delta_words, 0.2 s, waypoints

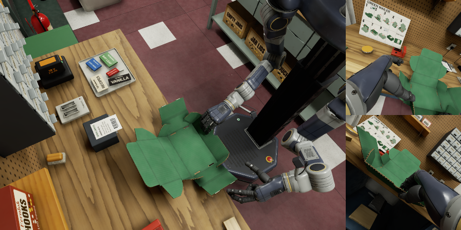R 203 985 451, -44 82 -36, -64 -57 -52, 1, tips 15 38 125, 21 55 126, 4 53 126, -13 57 121, -28 55 109. L 267 819 201, -64 56 52, 60 -7 80, 96, tips 16 12 123, 24 -106 124, 7 -106 125, -10 -40 67, -22 -39 59. Base. Camera 1899, 4 88 47, 100 -5 0

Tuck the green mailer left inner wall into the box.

R left 15 up 1 near 8 tipaway 2 ccw 2 tipright 2 close 1t502513495i500494497m500497497r500492500l500496500 L right 3 down 8 near 7 tipaway 1 ccw 1 tipright 1t500501500i500500500m500500500r500500500l500501499 B500500500
